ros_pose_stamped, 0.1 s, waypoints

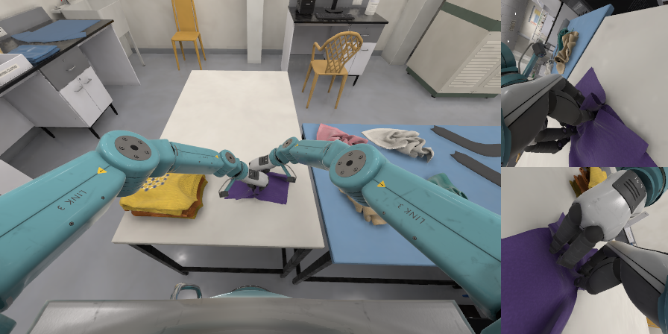R 576 -33 816, 29 1 -96, 3 100 3, 0, tips 16 36 124, 21 50 125, 5 46 125. L 505 -32 816, 24 -7 -97, 4 100 -6, 0, tips 14 -36 125, 21 -50 125, 2 -49 125. Base. Head 0 52. Camera 114 0 1448, 62 0 -79, 0 -100 0
right_pose: {position: {x: 0.5761, y: -0.0331, z: 0.8164}, orientation: {x: 0.019, y: 0.989, z: 0.010, w: 0.146}}
right_gripper: {position: 0.0000}
right_thumb: {thumb_x: 0.0160, thumb_y: 0.0363, thumb_z: 0.1239}
right_index: {index_x: 0.0211, index_y: 0.0496, index_z: 0.1253}
right_middle: {middle_x: 0.0046, middle_y: 0.0462, middle_z: 0.1249}
left_pose: {position: {x: 0.5051, y: -0.0316, z: 0.8161}, orientation: {x: 0.018, y: 0.992, z: -0.032, w: 0.121}}
left_gripper: {position: 0.0000}
left_thumb: {thumb_x: 0.0136, thumb_y: -0.0361, thumb_z: 0.1251}
left_index: {index_x: 0.0214, index_y: -0.0496, index_z: 0.1255}
left_middle: {middle_x: 0.0017, middle_y: -0.0493, middle_z: 0.1251}
base: {forward: 0.0000, left: 0.0000, turn_left: 0.000}
head: {pan: 0.000, tilt: 0.906}

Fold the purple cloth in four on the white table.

right_pose: {position: {x: 0.5759, y: -0.0339, z: 0.8164}, orientation: {x: 0.022, y: 0.990, z: 0.010, w: 0.142}}
right_thumb: {thumb_x: 0.0195, thumb_y: 0.0691, thumb_z: 0.1080}
right_index: {index_x: 0.0189, index_y: 0.0271, index_z: 0.1134}
right_middle: {middle_x: 0.0051, middle_y: 0.0357, middle_z: 0.1182}
left_pose: {position: {x: 0.5033, y: -0.0307, z: 0.8146}, orientation: {x: 0.019, y: 0.992, z: -0.023, w: 0.120}}
left_thumb: {thumb_x: 0.0193, thumb_y: -0.0745, thumb_z: 0.1060}
left_index: {index_x: 0.0182, index_y: -0.0250, index_z: 0.1125}
left_middle: {middle_x: 0.0047, middle_y: -0.0379, middle_z: 0.1187}
base: {forward: 0.0002, left: -0.0007, turn_left: 0.001}
head: {pan: -0.002, tilt: 0.906}
